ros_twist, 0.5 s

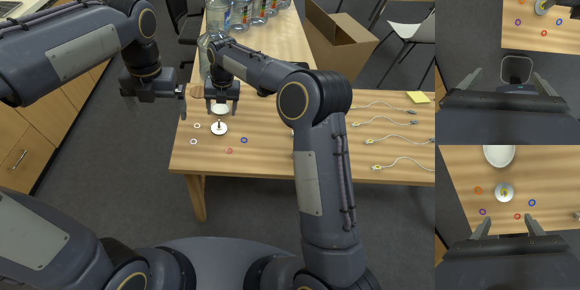R 581 21 152, 0 0 -100, -1 -100 0, 75. L 411 171 308, 0 0 -100, 0 -100 0, 110. Camera 46 5 698, 58 3 -82, 6 -100 0

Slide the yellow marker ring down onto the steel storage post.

right_twist: {linear: {x: -0.050, y: -0.011, z: 0.048}, angular: {x: 0.00, y: -0.01, z: 0.00}}
right_gripper: {position: 0.080}
left_twist: {linear: {x: 0.000, y: -0.001, z: 0.000}, angular: {x: 0.00, y: 0.00, z: 0.00}}
left_gripper: {position: 0.110}
